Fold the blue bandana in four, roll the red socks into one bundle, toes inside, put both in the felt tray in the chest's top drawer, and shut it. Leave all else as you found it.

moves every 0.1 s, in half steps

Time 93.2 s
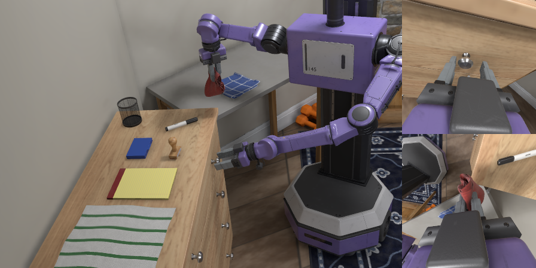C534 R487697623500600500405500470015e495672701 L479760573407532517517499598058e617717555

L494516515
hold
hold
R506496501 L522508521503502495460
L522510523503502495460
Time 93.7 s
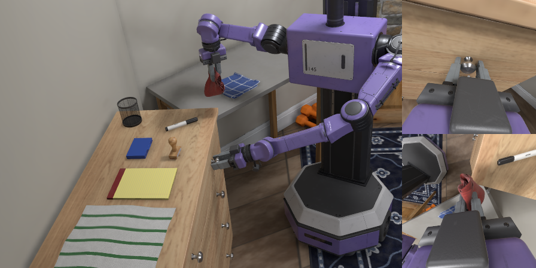C534 R487697623500600500405500470015e495672701 L476761572407532517517500598034e612714557

L522510523502502498461
hold
hold
hold
hold
L538508524
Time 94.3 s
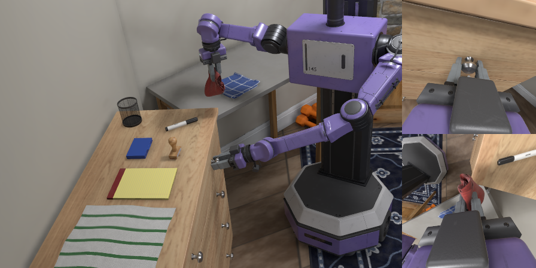C534 R487697624500600500405500470015e495672701 L476761572407532516517501598034e611713557

L552506522
L570504517
L585502512504502499500
L592502507
R514492500 L590500505504502499500
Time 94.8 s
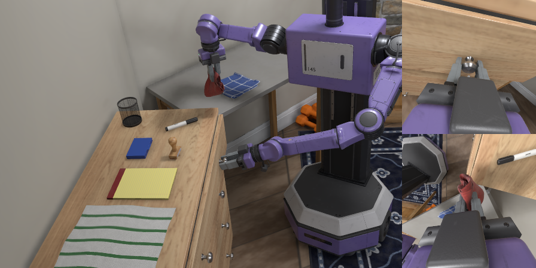C534 R486697624500600500405500470015e495672701 L483761570406532515516501599035e622721553

R510494500 L584500502504502499500
L579500501
L579500499
L581500499
L579500497
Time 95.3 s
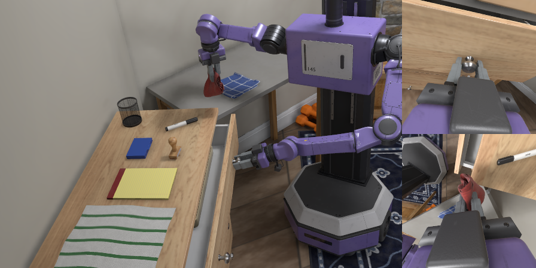C534 R486697624500600500405500470015e495672701 L498760568406532515516501599035e636727549

R511494502 L578500495502502500500
L578500495
L578500493
L580500493
L580500493
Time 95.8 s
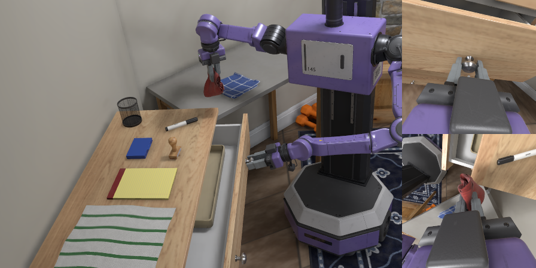C534 R486697624500600500405500470015e495672701 L509760567406532515516501599034e649730546

L580500491
L580500491
L578500491
L580500491
L580500491
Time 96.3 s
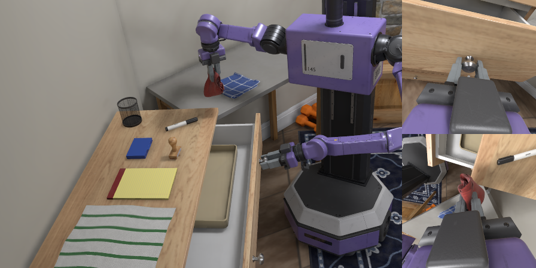C534 R486697624500600500405500470015e495672701 L523760565406532515516501599034e662729544

L579500489
L579500489
L579502489
L579502489
L579502487
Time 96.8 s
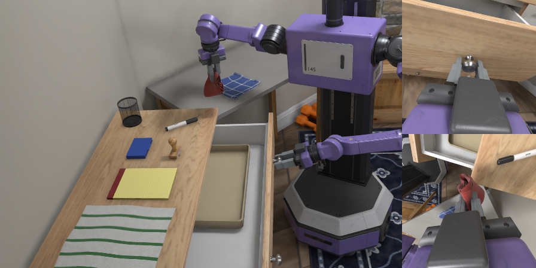C534 R486697624500600500405500470015e495672701 L536760563406532515516500599034e674726543

L579502487
L579502487
L579502487
L579502487
L579502485
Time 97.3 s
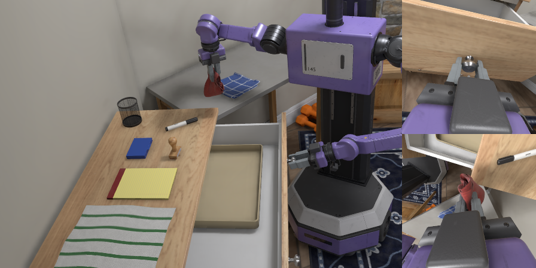C534 R486697624500600500405500470015e495672701 L549760561406532516517500599034e686721543

L577502485
L571502486
L563504487
L547504490
hold
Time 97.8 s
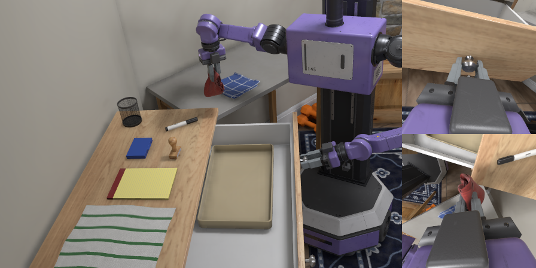C534 R487697624500600500405500470015e495672701 L559760559406531516517500599034e695714543

hold
hold
L515504493500500500526
hold
hold
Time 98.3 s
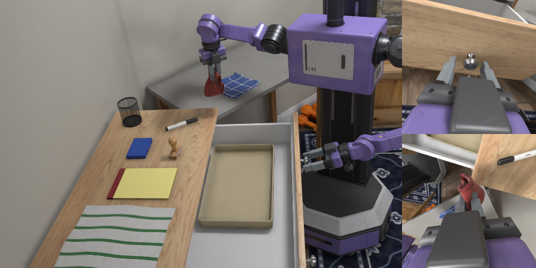C534 R487697623500600500405500470015e495672701 L561760558406532515516500599060e696713543

hold
L503500504
L506484501501500496500
L514464500501500492500
L520440497498500486500
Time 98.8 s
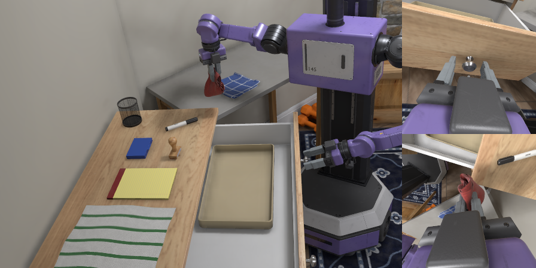C534 R487697624500600500405500470015e495672701 L562757559407534516517499599060e696711542

L519424495496500478500
L513412496494500464500e458444454
L506406497492500451500
L498404502489502437500
L492404503488502427503
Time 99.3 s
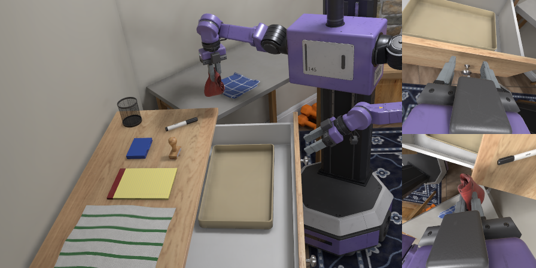C534 R487697624500600500405500470015e495672701 L562738558422561513516499599062e696697537

L483400505487502423500
Re500510502 L470396505485502421500e275390438
L457390507485502425500e253370466
L445388511486502427505e246364498
L440392514487500435500
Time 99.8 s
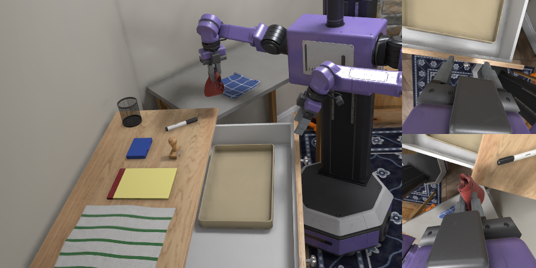C534 R487697624500600500405500470015e495672701 L554717559463593507516499599068e665676527

L443402514490500443500
L457424511492500455500
L471444507495500468500
L487470504497500482500
L496486501
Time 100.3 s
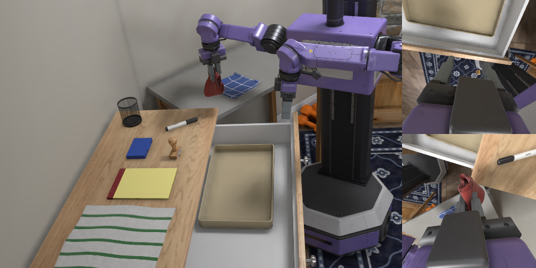C534 R487697624500600500405500470015e495672701 L545703561490599502516500599068e640656535

hold
hold
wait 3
L508502497
L510502496
hold
